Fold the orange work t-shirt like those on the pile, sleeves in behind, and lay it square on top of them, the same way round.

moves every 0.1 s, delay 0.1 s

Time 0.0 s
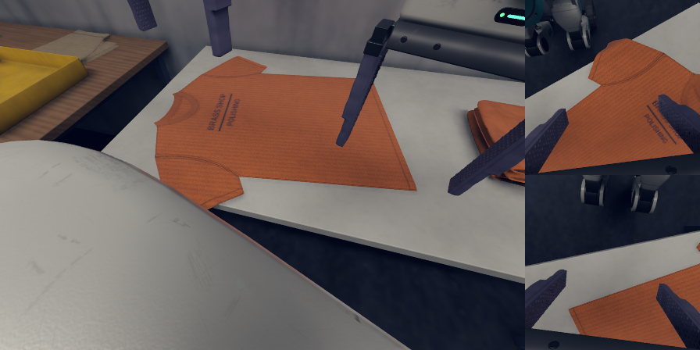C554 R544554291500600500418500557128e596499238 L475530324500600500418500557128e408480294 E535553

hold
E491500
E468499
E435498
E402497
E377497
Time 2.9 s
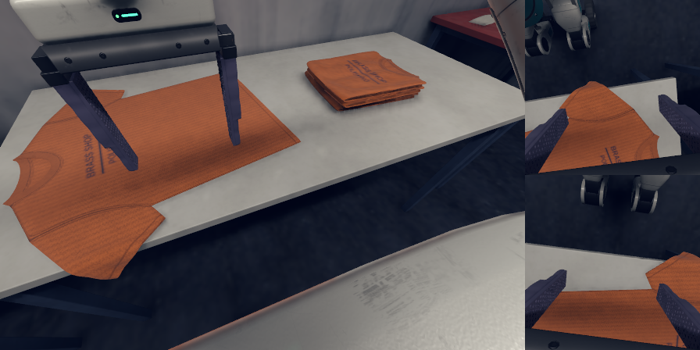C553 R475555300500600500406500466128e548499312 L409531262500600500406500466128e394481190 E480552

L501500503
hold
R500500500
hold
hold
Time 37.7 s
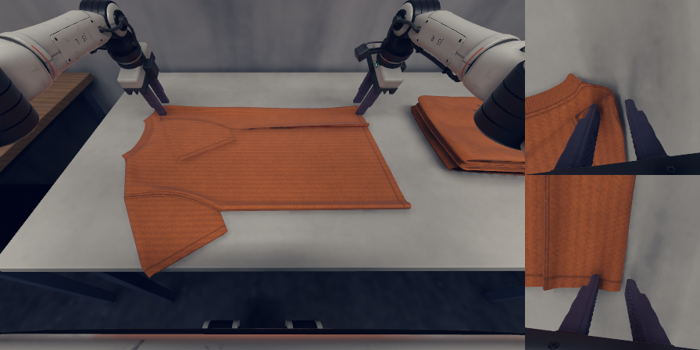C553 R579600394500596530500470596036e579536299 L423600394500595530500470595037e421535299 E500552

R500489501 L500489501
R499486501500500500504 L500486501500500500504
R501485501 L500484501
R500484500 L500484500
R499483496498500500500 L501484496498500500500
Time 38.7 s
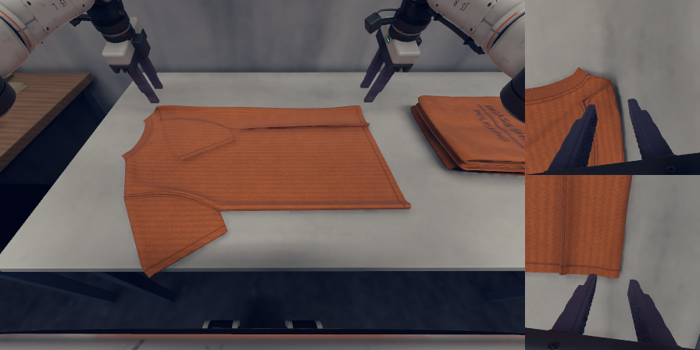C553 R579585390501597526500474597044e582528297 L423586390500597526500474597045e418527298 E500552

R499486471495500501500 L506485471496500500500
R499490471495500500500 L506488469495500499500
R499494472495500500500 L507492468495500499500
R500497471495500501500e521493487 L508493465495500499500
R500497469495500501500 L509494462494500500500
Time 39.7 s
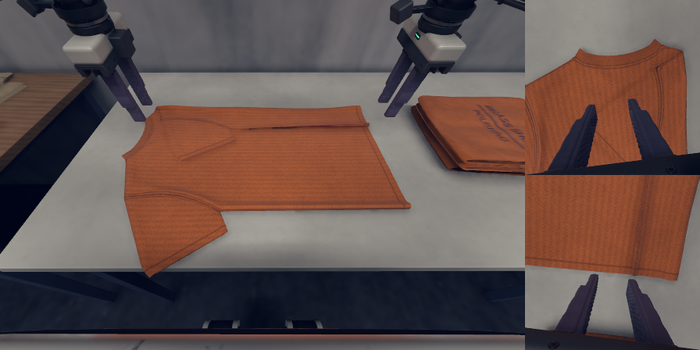C553 R578578357500600510500490600040e609521283 L432576352500599510500490599045e392518282 E500552

R500499468495500500500 L512498456494501500500
R500499470494500500500 L511498457494501499500
R500500472495500500500 L511499460495500499500
R499501473 L511500463
R500502475 L511501465
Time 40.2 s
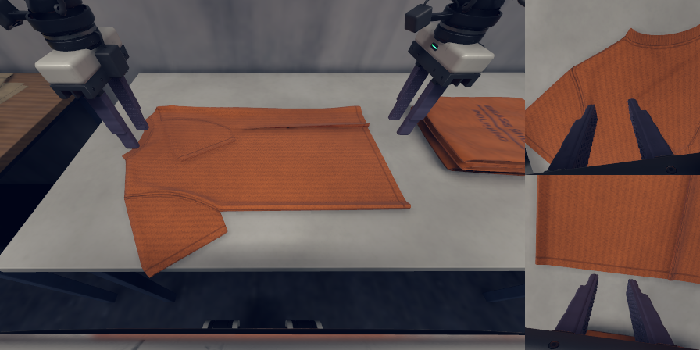C553 R578577340500600501501499600040e616522276 L438575328500600502500498600045e385518274 E500552

R500503476 L511503466
R500504476 L510505468
R500506476 L510506468e494498491
R500507477 L510506468
R500508478 L509508469
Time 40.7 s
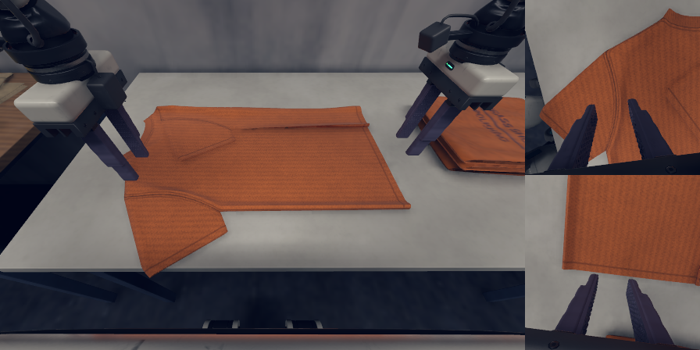C553 R578579327500600501501499600040e624524268 L443577310500600501500499600045e380518269 E500552

R500509479 L510509471
R500511480 L510510472
R500511480 L509511472
R500512481499500500500 L509513473
R500510485 L508511478
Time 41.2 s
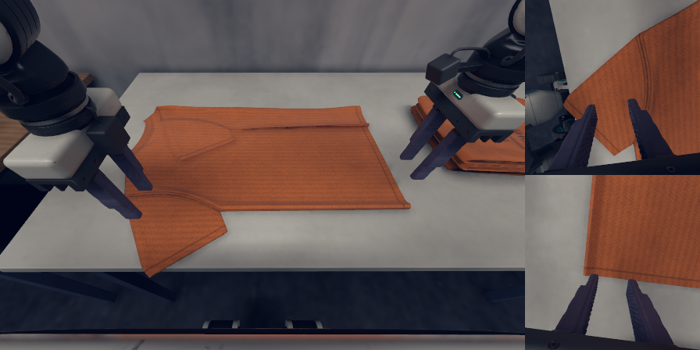C553 R578585316500600501501499600040e629527260 L448582294500600501500499600045e378519266 E500552

R500506492 L504506488
hold
R500500500
hold
R500501499 L500502499
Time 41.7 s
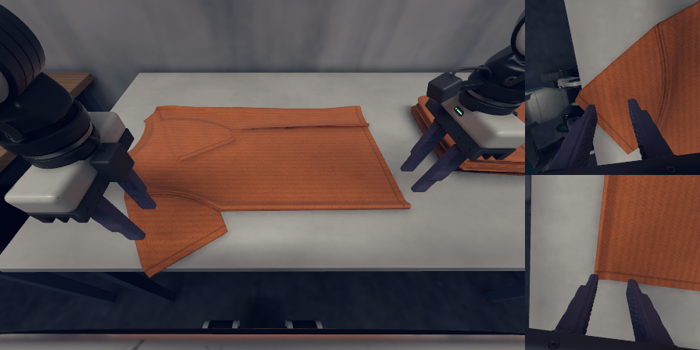C553 R578587311500600500501500600040e630528258 L450585288500600500500500600045e378519266 E500552

R500505497 L500506497
R501509495 L500511495
R501512493e503502494 L500515494
R500513493e503501494 L500517493
R500514493 L500518494
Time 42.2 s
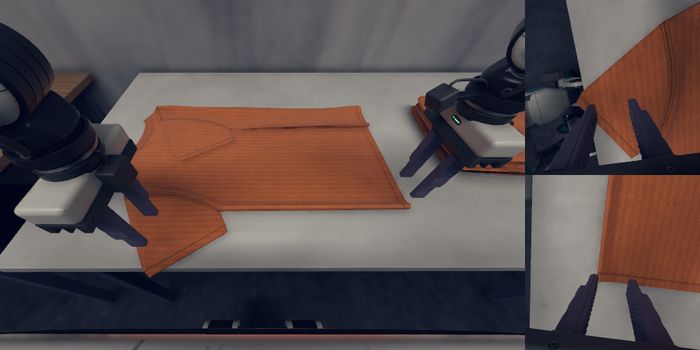C553 R578591309500600500500500600040e631529256 L450589286500600500500500600045e378521266 E500552

R501515493 L500518495
R500515496 L500518495e501503501
R500514498 L500516497e500503501
R500514498 L500514498
R501513498 L500513499
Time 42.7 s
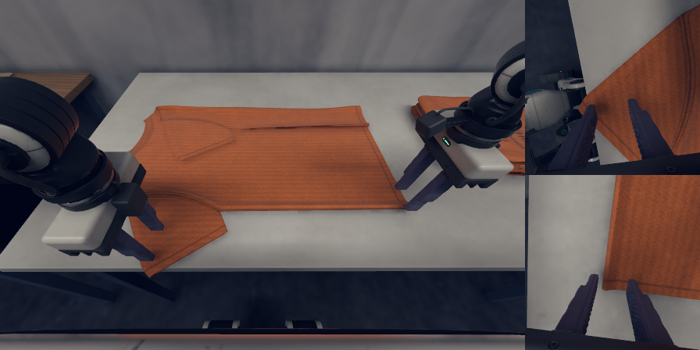C553 R578599307500600500500500600040e632531255 L450599283500600500500500600045e377524267 E500552

R500510499 L500511500
R500508500 L500509500
R500507500 L500506500
R500505500 L500504500500500500497
R500503500
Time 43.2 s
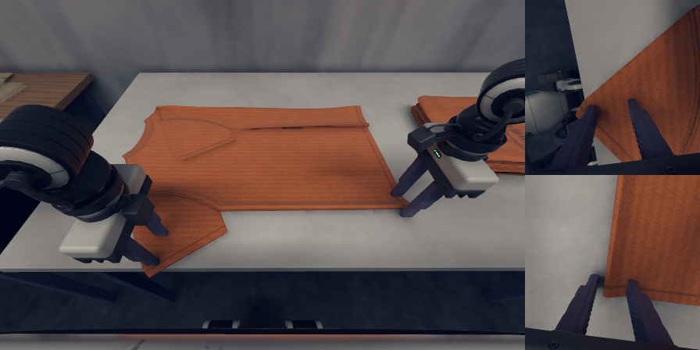C553 R578604306500600500501500600040e632533254 L450604283500600500500500600044e377527268 E500552

L500503500500500500490
L500503500500500500490
L500503500500500500508
hold
hold
hold
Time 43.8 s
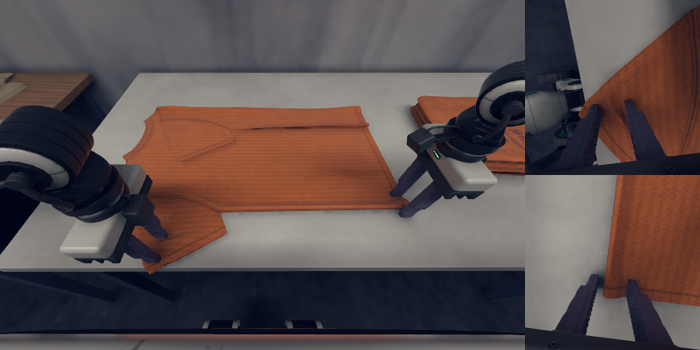C553 R578604306500600501501499600040e633533254 L450604283500600500500500600035e377527268 E500552

hold
hold
hold
R500503501499500500494 L500503501499500500490
R500503503499500500488 L500503502499500500490
R500502503 L500503503500500500490
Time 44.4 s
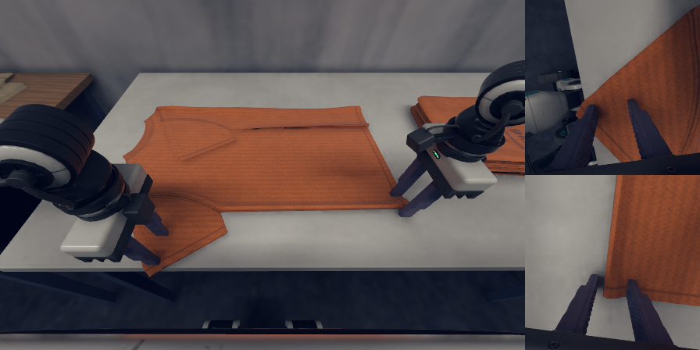C553 R578604307500600501501499600040e632533254 L450604283500600500500500600044e377527268 E500552

R500503503499500500483 L500503504
R500503503499500500491 L500503504
R500503503499500500490 L500503503500500500490
R500503503499500500497 L500503504500500500490
R500503502499500500497 L500503504500500500490
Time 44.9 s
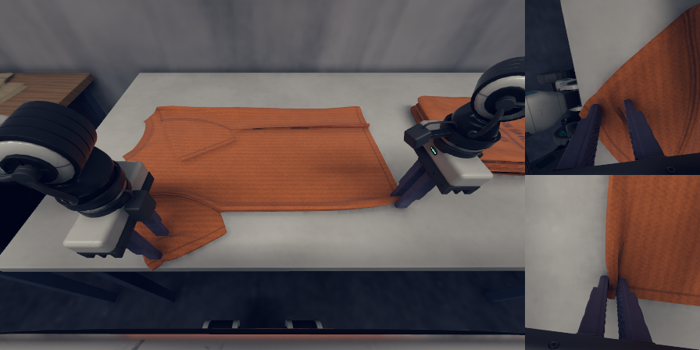C553 R578604309500600501501499600013e632533256 L450604285500600500500500600034e378527268 E500552

R500503503 L500503504
R500503504499500501494 L499503503500500500490
R500503504 L499503504500500500490
R500503503500500500500 L500503504500500500490
R500503501 L500503503
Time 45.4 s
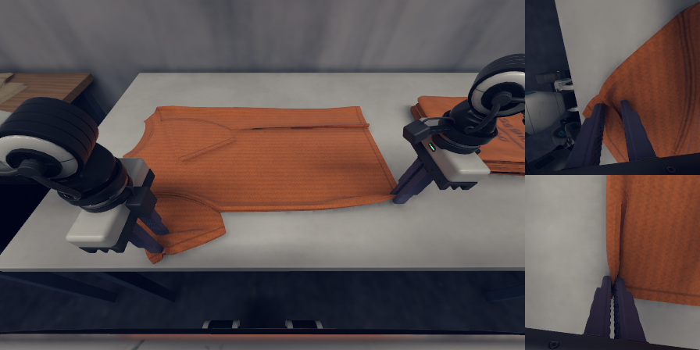C553 R578604311500600500501500600005e631533257 L450604286500600500500500600024e378527268 E500552

R500503501499500500503 L500503501500500500490
R500503501499500500495 L500503500500500500493
L500503501500500500494
hold
R500503501
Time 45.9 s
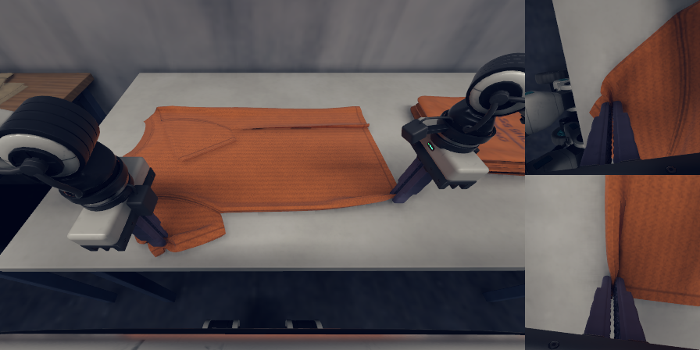C553 R578604311500600500501500600005e631533258 L450604287500600500500500600004e378527269 E500552

hold
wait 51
R500501501 L500498502
R500498501499500500500 L500492504
R500496502498500500500 L500487505
R500494503 L500484505
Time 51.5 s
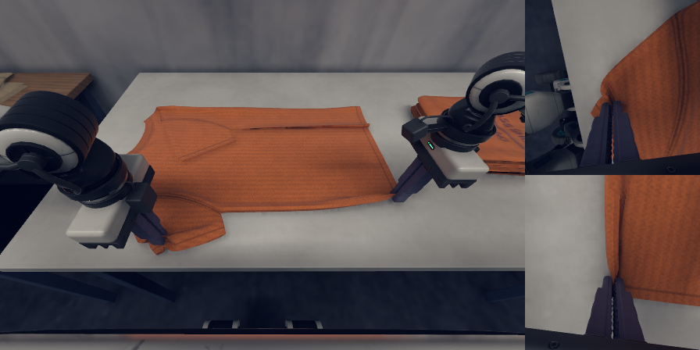C553 R578604311500600500501500600003e631532258 L450603287500600500500500600003e378527268 E500552

R500493503498500500500 L500483507
R500493503 L500482508
R500493504498500500500 L500481510
R500492505498500500500 L500480512499500501500
R500492506498500500500 L500480514e504488503
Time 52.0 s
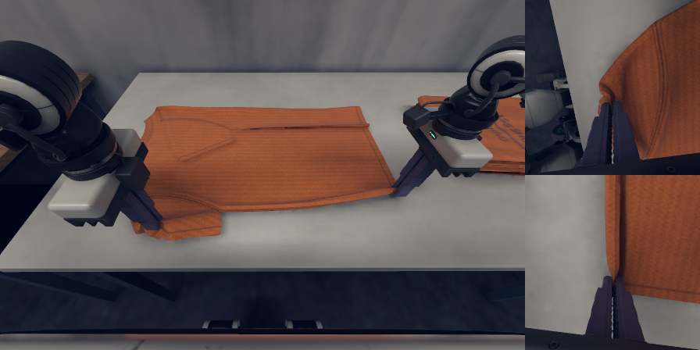C553 R578600313500600496501504600003e629531260 L450593291500600500500500600003e378523268 E500552

R500492507498500500500 L500480516
R500491507497500500500 L500480518
R500492508 L500480520
R500493509498500500500 L500480522
R500493509497500500500 L500481524500500500500
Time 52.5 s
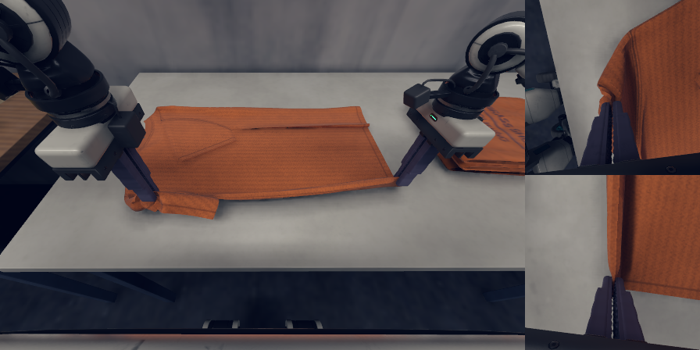C553 R578595316500600492501508600003e627529264 L450582300500600499500501600003e382518271 E500552

R500493511497500500500 L500483526
R500494512497500500500 L500485528
R500495512497500500500 L500487529500500500500
R501496512497500499500e490493511 L500490531
R500497513497500499500 L500493532
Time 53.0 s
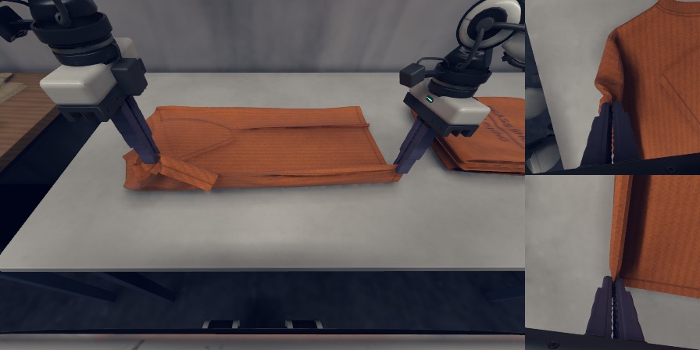C553 R578592322499599486501514599003e622528271 L450573315500600498500502600003e388515276 E500552

R500497513498500500500 L499496532
R500499513497499500500 L500499533
R500500513497500500500 L500501533e517497513
R500502513497500500500 L500504532
R500502513498500500500 L500507532
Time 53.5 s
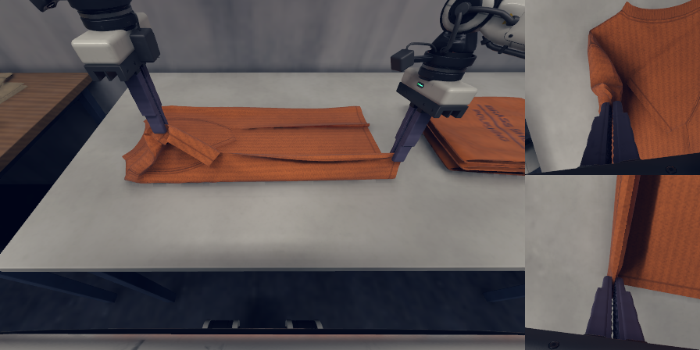C553 R578591329500598480500520598003e616526278 L450571332500600498500502600003e396514283 E500552

R500503512498500500500 L500510530500500500500
R500504512497500500500 L500512529
R500506511497500499500 L500515527
R500506510498500499500 L500516525
R500506509498500500500 L500517523
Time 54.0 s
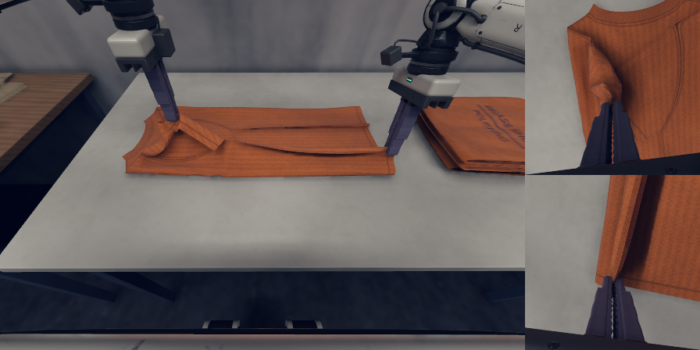C553 R578593336500597475500525597003e609527284 L451576349500600497500503600003e406517290 E500552

R500506508498500500500 L500518521
R500507507498500500500 L500519519
R500507507498500500500 L500519517
R500507506498500500500 L500518515500500500500
R500507505498500500500 L500519512
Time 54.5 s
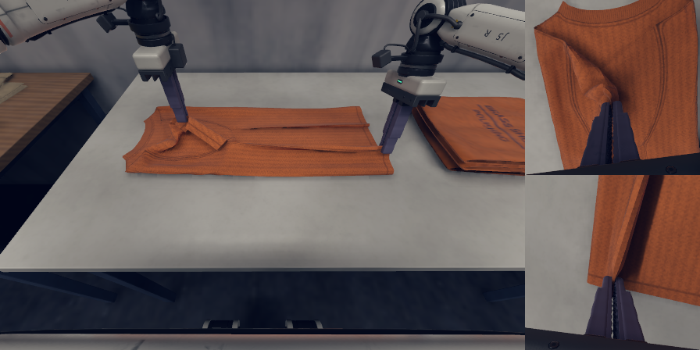C553 R578596340499596471501529596003e603530289 L451586360500600497500503600003e414522296 E500552

R500506504498500499500 L500518510
R500506504 L500516509
R500506503498500500500 L500515508
R500505502 L500515507
R500505502499500500500 L500514505
